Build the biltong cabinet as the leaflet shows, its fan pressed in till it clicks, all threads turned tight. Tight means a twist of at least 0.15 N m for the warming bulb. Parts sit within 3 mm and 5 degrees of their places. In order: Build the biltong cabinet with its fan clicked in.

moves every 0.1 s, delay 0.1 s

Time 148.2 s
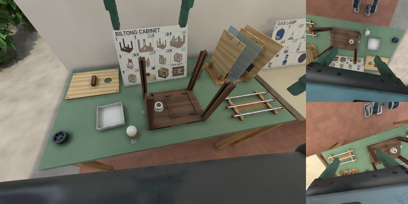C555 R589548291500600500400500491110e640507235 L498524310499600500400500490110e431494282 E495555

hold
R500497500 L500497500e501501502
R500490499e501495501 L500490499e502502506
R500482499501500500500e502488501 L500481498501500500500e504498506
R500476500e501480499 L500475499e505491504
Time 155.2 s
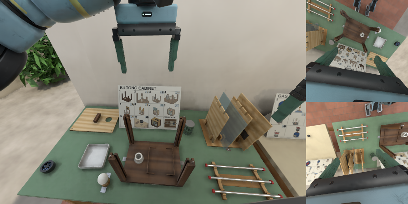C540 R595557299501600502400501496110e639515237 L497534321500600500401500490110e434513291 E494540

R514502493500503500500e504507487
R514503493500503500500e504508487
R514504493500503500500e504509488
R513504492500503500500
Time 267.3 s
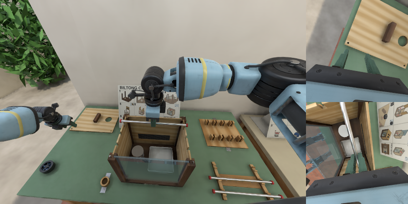C540 R500600328500600501506499600009e575536310 L368648363496593538600501510050e380561274 E494540

R501505501500500499500
R500505501500500499500
R500505500
R500505499
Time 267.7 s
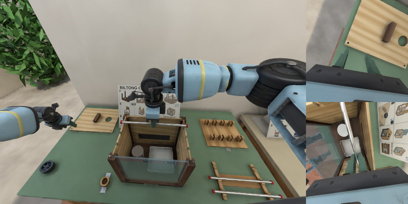C540 R500602329502600501506499600009e574537310 L368648363496593538600501510050e380561274 E494540

R500506500
R500506500
R500505500
R500505500
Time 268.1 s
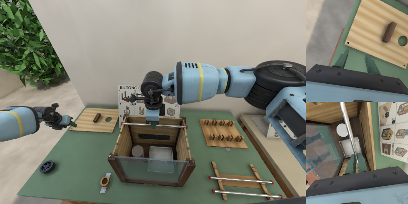C540 R500605328502600501506499600009e574538310 L368648363496593538600501510050e380561274 E494540

R500505500
R500505500
R500505500
R500505500
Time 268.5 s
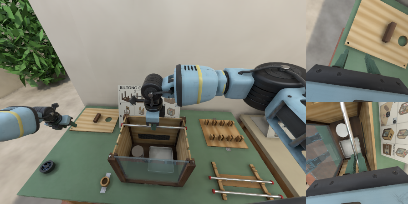C540 R500607328502600501506499600009e574539310 L368648363496593538600501510050e380561274 E494540

R500503500
hold
hold
R500501500500500500517
R500500500
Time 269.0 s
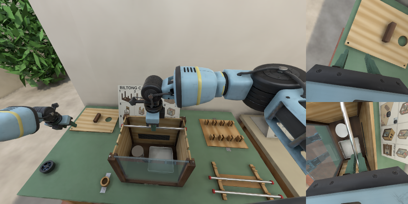C540 R500608329502600501506499600009e574540310 L368648363496593538600501510050e380561274 E494540

hold
hold
hold
hold
R500490500
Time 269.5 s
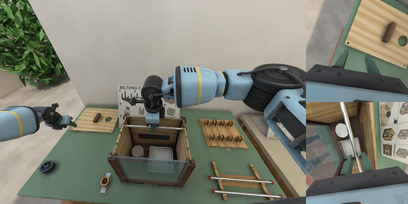C540 R500608328502600501506499600026e574540310 L368648363496593538600501510050e380561274 E494540

R501479500
R502469499
R507466497499500500508
R523473492e523484493
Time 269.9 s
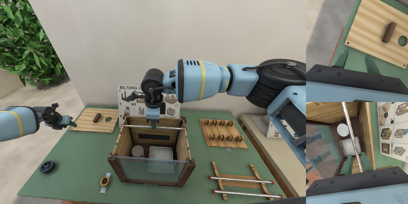C540 R501600328502600501506499600026e575536310 L368648363496593538600501510050e380561274 E494540

R541484486500500500500e542487488
R550493483
R553500482
R552506482
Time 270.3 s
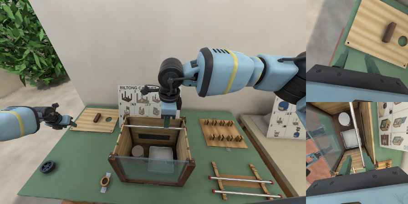C540 R516592323501600501506499600034e590531305 L368648363496593538600501510050e380561275 E494540

R551510482
R550516483
R549522484e543512471
R546527485e539513470
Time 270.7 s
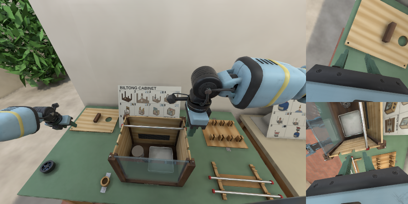C540 R538596316501600501506499600034e612535295 L368648363496593538600501510050e380561275 E494540

R543531485e536518469
R541533486e532519468
R541534486e528517467
R541535486e527516464
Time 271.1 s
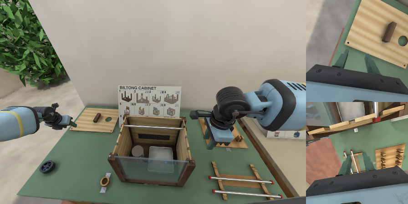C540 R557609309501600500506500600034e628542281 L368648363496593538600501510050e380561274 E494540

R541536485e524516463
R541534486
R542535486
R542534486
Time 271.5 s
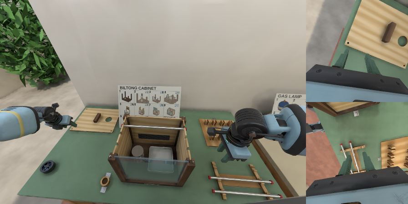C540 R574625303501600500506500600034e638549265 L368648363496593538600501510050e380561275 E494540

R541534486
R541534486
R540534486
R535532487
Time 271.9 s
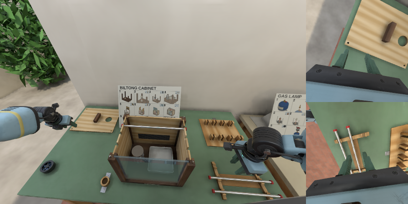C540 R592640297500600500506500600034e644552250 L368648363496593538600501510050e380561275 E494540

R528530490
R516524495
R506518498
R501509500
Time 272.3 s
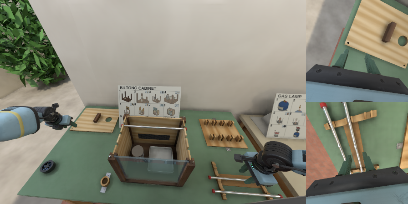C540 R604652293500600500506500600034e645553244 L368648363496593538600501510050e380561275 E494540

hold
hold
R500505500
R501511500
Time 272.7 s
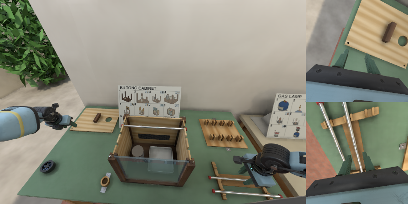C540 R604655293500600500506500600034e645554245 L368648363496593538600501510050e380561275 E494540

R501515500
R500516501
R500514500
R499510500
